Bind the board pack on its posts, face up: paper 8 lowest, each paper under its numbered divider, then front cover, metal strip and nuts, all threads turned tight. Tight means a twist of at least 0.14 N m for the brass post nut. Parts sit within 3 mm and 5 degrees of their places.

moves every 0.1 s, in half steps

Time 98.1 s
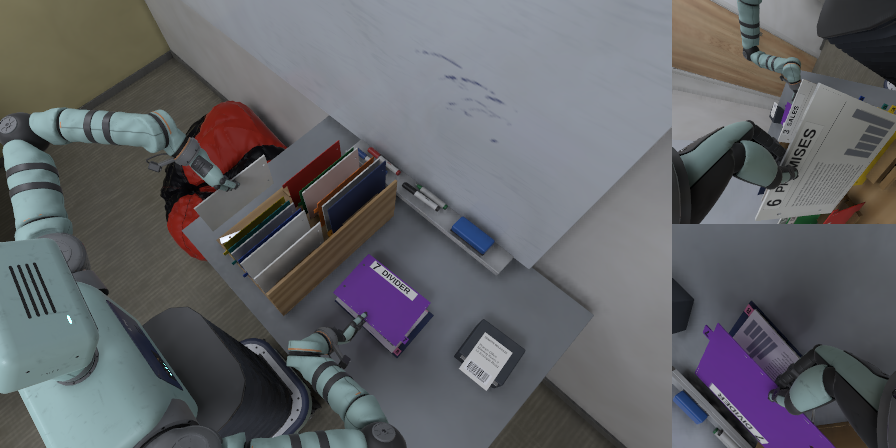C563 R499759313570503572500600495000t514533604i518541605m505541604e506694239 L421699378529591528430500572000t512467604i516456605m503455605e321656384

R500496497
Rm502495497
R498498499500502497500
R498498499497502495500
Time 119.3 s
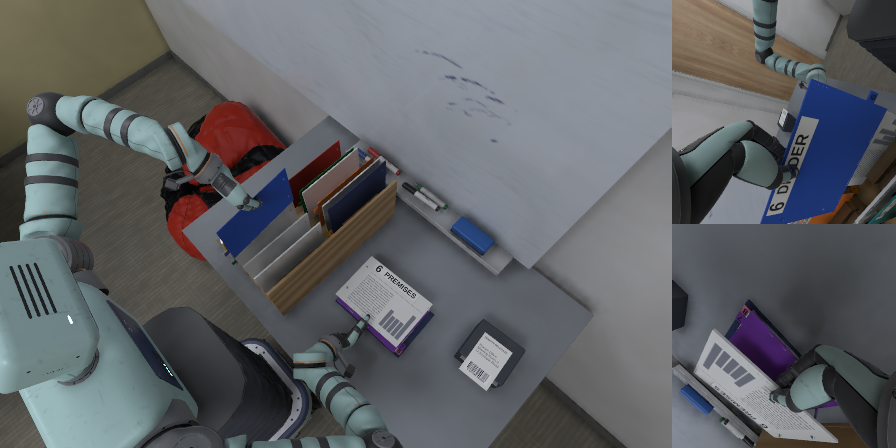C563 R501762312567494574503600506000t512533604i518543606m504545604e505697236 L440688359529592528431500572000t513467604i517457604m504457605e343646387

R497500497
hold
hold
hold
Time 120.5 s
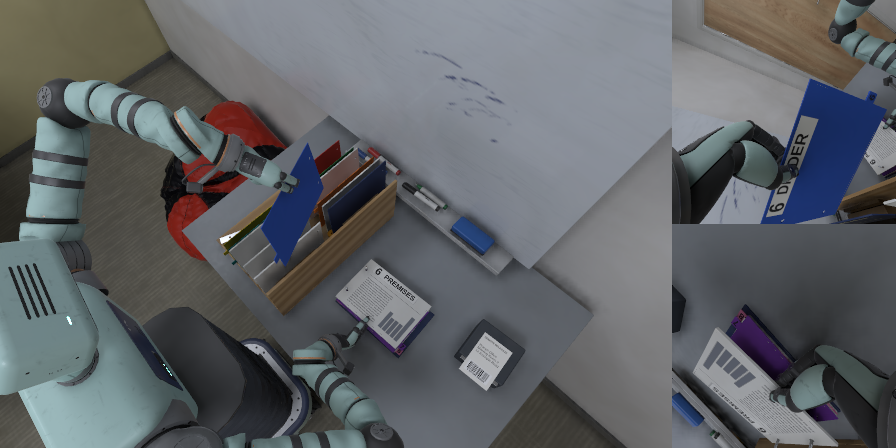C563 R501766312568502573503600494000t513534604i518544606m504545604e505697239 L467658350535591524412523541000t513466604i517456604m504457605e363632381

R497508503453504512500 L580412472489468479500
R499506502458506527500 L582414470490468478500
R499502502463506534500 L584414467491466476500
R502498501465506533500 L586418469491466476500
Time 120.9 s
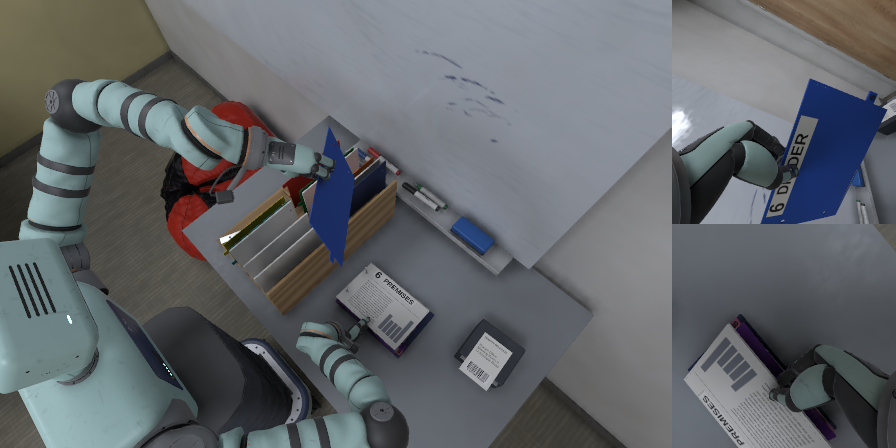C563 R501769312567533567487593466000t514534604i518545606m504544604e506688247 L484642344541588526409537520000t513466604i517456604m504457605e379622369

R502498501470506535500 L587420467494466476500
R502500504474506536500t503522489i498481491m500493496 L584424470494466476500
R503496503479504530500t501508498i499493498m500497499 L568438477497472479500e560484422
R503494503485502524500t500499500i499500500m500500499 L547458483499480483500t499486494
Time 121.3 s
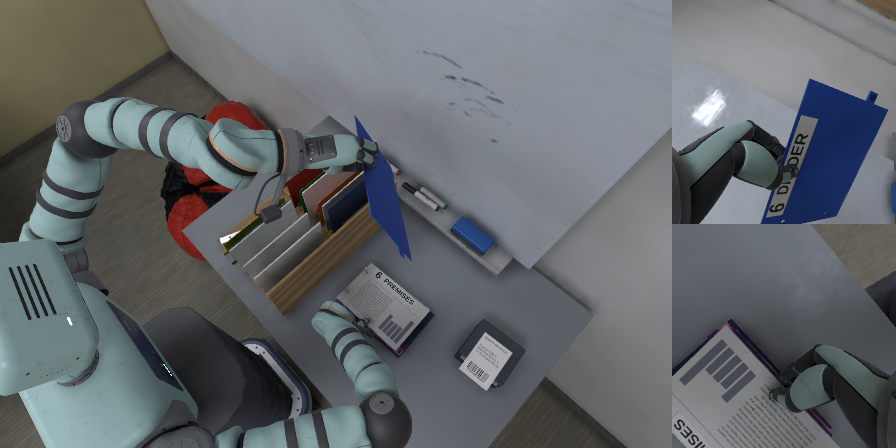C563 R501769312556562555463578450001t514533604i518548607m503546605e507680250 L504625338547582533415552495000t513466604i517456604m504457605e394616351

R499494502493502523500t500499500i500499500m501501500 L522476493
R496496499500502521500t500499499i500499499m501501499
R491498495t500499499i500500499m500501499
R488498489502500501500t500496499i500507499m500505499 L494498500
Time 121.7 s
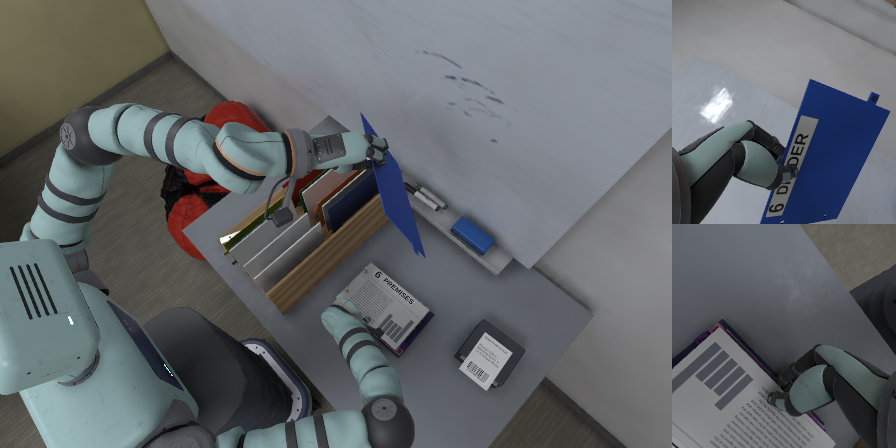C563 R500770311549569554454573449006t513529604i518548607m504548605e507678248 L506623337549581534416554493000t513466604i517456604m504457605e396616348

R482498479508500494500t500496500i500508498m500506500
R477498472512500489500t500498500i500505497m500503500
R480490474515500486500t500494501i500506499m500506501
R483480480517500483500i500504500
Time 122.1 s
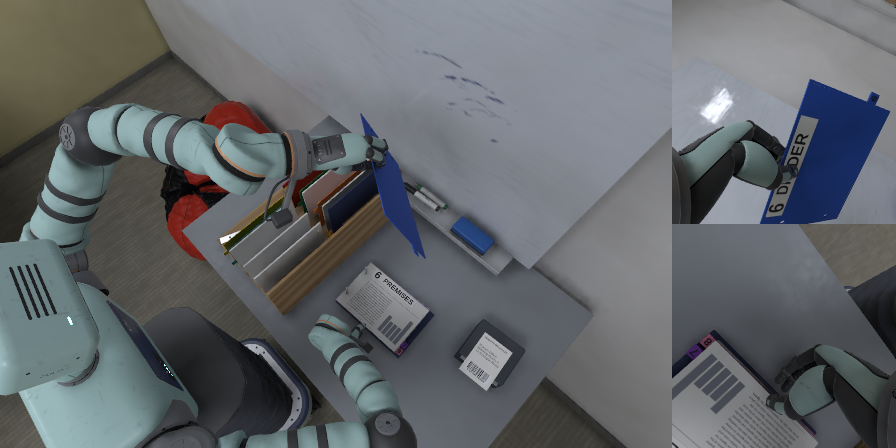C563 R496768306555559560460581457018t513525604i518555605m504554605e508680243 L506623337549580534416554493000t513466604i517456604m504457605e397616348

R483470477521500479500m500504500
R483466474525500477500m500501500
R484468478524500479500
R486474483520500483500i500499500
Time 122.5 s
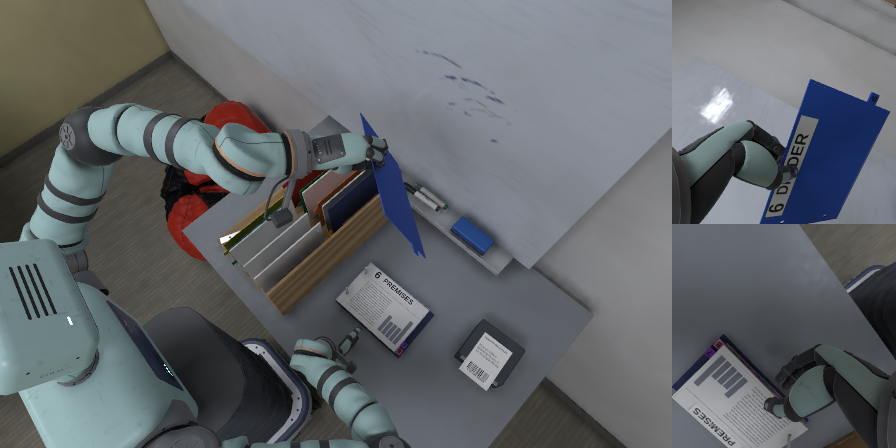C563 R493761301562538568474592472022t513522605i518557605m504557605e509683235 L506623337549580534416554493000t513466604i517456604m504457605e397616348

R492484491511500491500
hold
R497496500
hold
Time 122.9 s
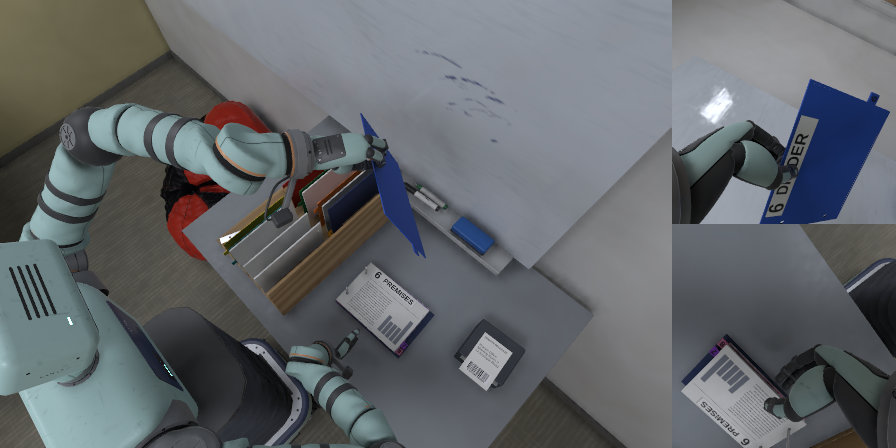C563 R493760301563535569476594475022t513522605i518556605m504557605e508684233 L506624337549581534416554493000t513466604i517456604m504457605e397616348

hold
hold
L493496499
R496498502 L492496501
hold
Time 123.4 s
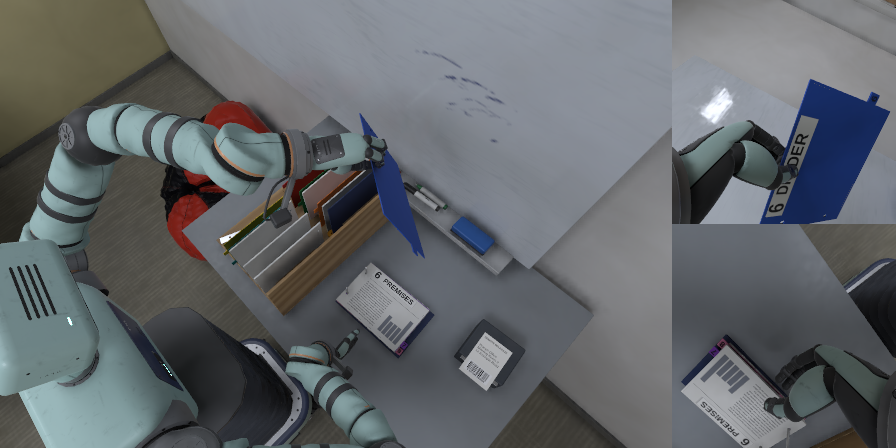C563 R493760301563535569476594475022t513522605i518556605m504557605e508684233 L505623337549580534416554493000t513466604i517456604m504457605e396616348

hold
hold
hold
R502482504508502491500
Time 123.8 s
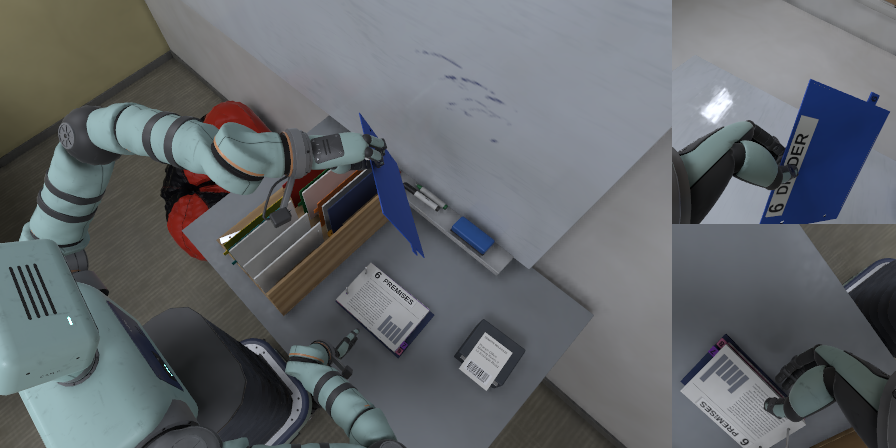C563 R493760301564534569477594475022t513522605i518556605m504557605e508684233 L505623337549581534416554493000t513466604i517456604m504457605e396616348

R509466511517504480500
R514450517525506471500
R517436523532510464500
R520428526536510459500
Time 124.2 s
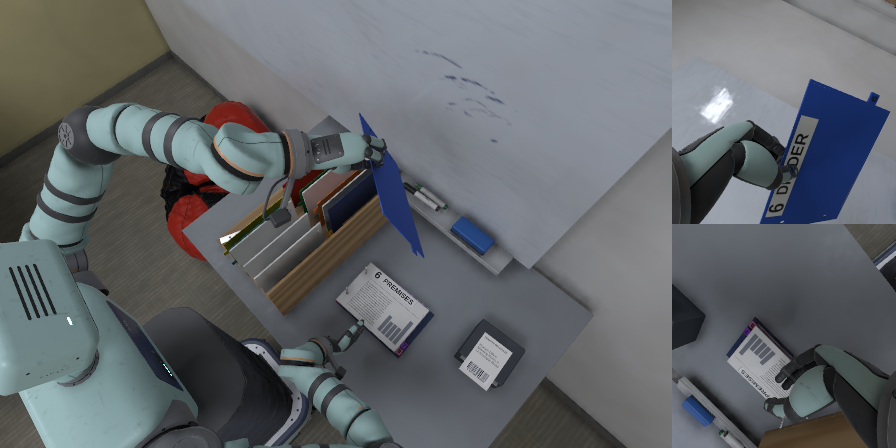C563 R497747305572504569499600496022t513522605i518556605m504557605e508687232 L505623337549580534416554493000t513466604i517456604m504457605e396616348

R520426526535510457500
R523426525535512457500
R523428528534510455500
R523428528531510453500e493522523
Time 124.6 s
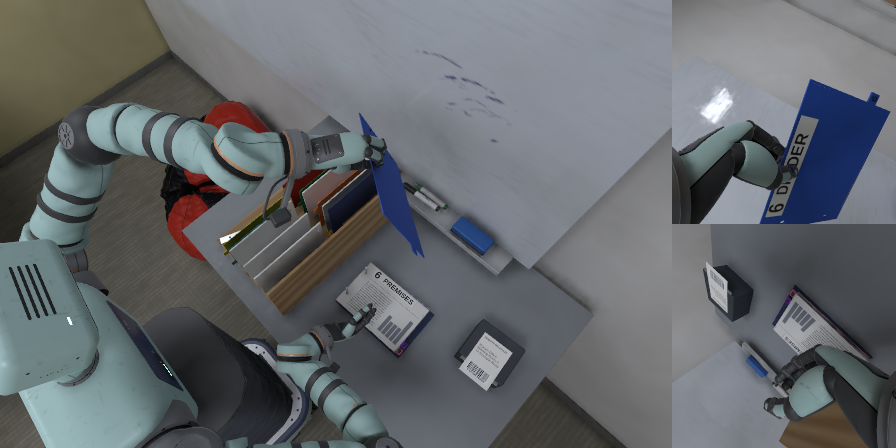C563 R503730311571463559532593519022t513522605i518556605m504557605e506693234 L505623337549581534416554493000t513466604i517456604m504457605e396616348

R523426528531510453500e493516529
R526426528529510451500e495512527
R527426529527512451500e495508530
R526426528527512451500e495500533
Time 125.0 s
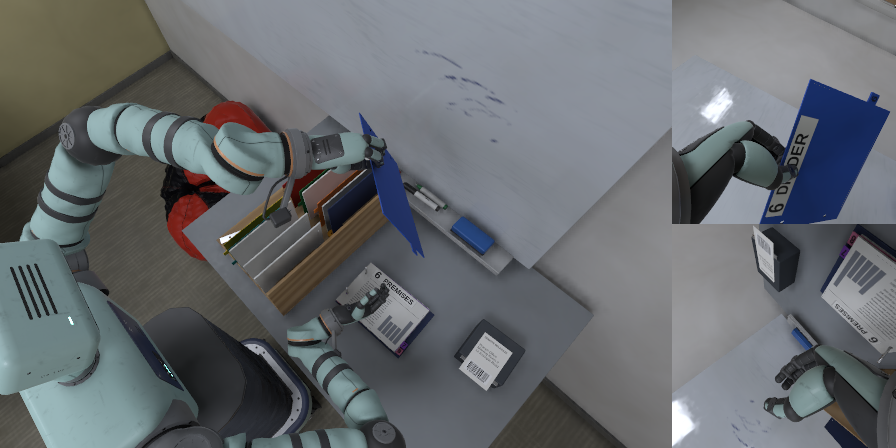C563 R509713317556428542564569533022t513522605i518556605m504557605e505696240 L505623337549581534416554493000t513466604i517456604m504457605e396616348

R526426528525510450500
R527424529521510449500
R529424528519510451500
R529424528519510451500
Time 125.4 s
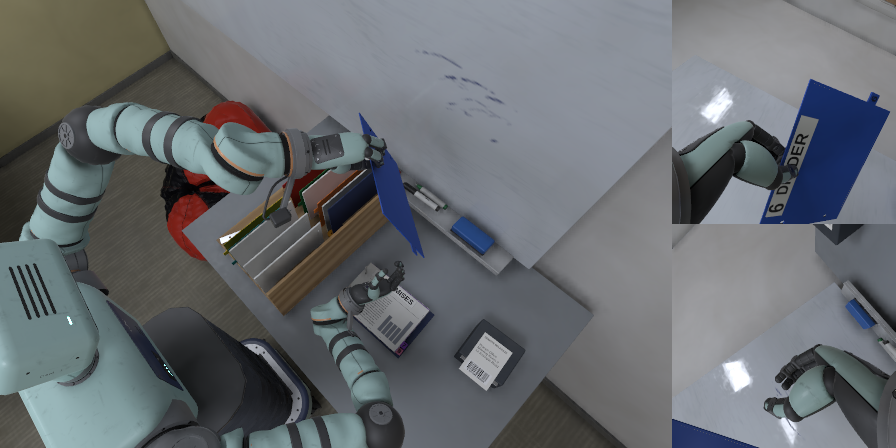C563 R515696323526406525587533536022t513522605i518556605m504557605e505693247 L505623337549580534416554493000t513466604i517456604m504457605e396616348

R529424528518510449500 Lt498485493m500505497
R529422525515510449500
R527420527514510448500e493466544
R530420526512510447500e491466550
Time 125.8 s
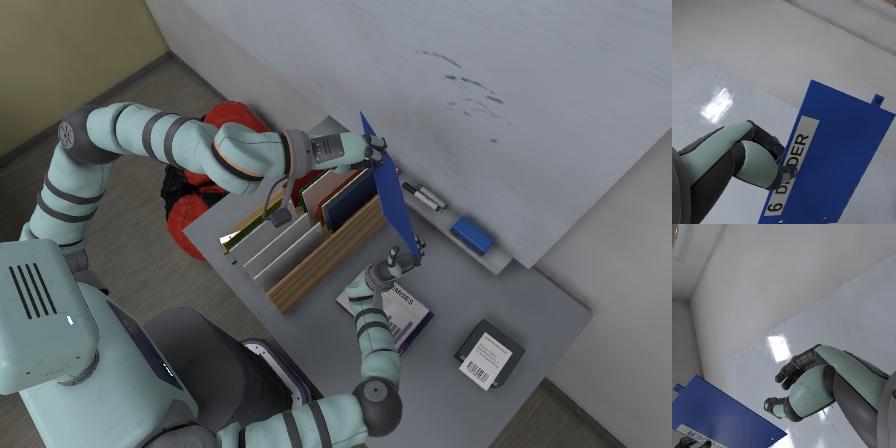C563 R520681328492401513595497531022t513522605i518556605m504557605e504687256 L505623337549581534416554493000t512466603i517456604m503457605e396616348

R527420527509510450500
R523420523508510454500
R517422520507508461500
R498430514504506474500
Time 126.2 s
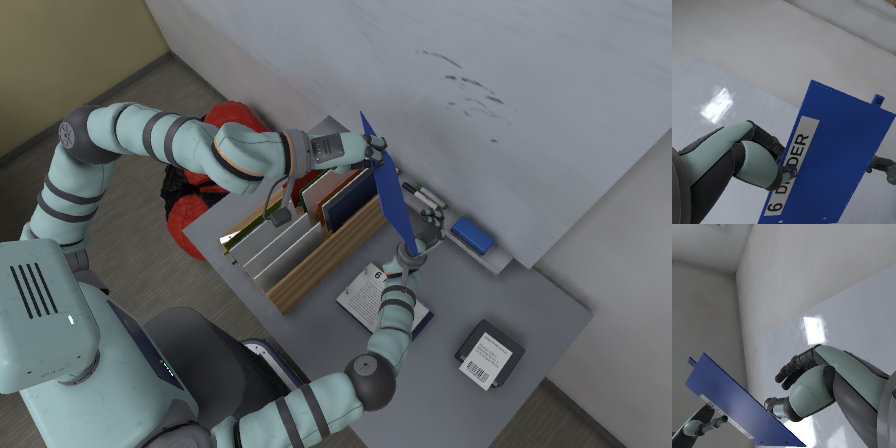C563 R525665333458410508589461523022t513522605i518556605m504557605e501681266 L505623337549581534416554493000t512466603i517456604m503457605e396616348

R482438508502504489500
R478450504
R477460502t500504500i500498500m500497500
R483470501t500506500i500496500m500495500
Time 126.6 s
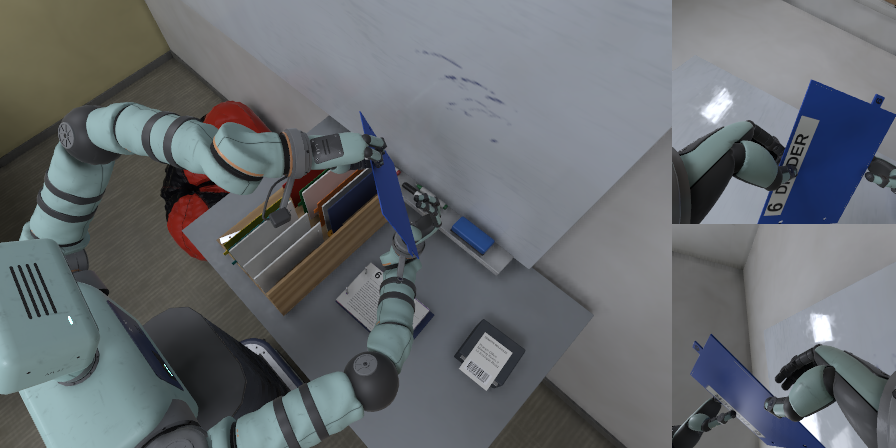C563 R521653334454412508587456521019t513524605i518555605m504555605e502674265 L505623337549580534416554493000t512466603i517456604m503457605e396616348

R489480501m500495500
R492488501t499506500i500496500m500495500
R494494500t499505500i500496500m500495500
Rt500505500i500496500m500495500
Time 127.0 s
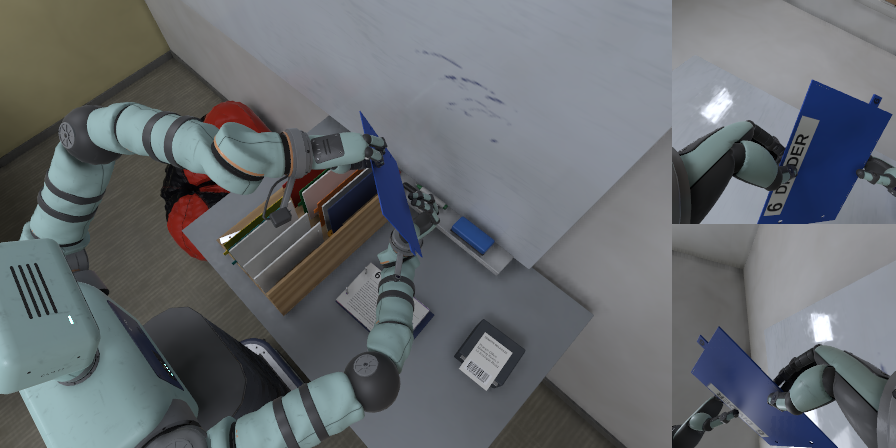C563 R520652335454412508587456521007t512530605i518550605m504549605e502672265 L505623337549581534416554493000t512466603i517456604m503457605e396616348

Rt500506500i500496500m500495500 Lt500486494m501505497
Rt500506500i500496500m500495500
Ri500495500m500495500
Rt500501499i500495500m500499499
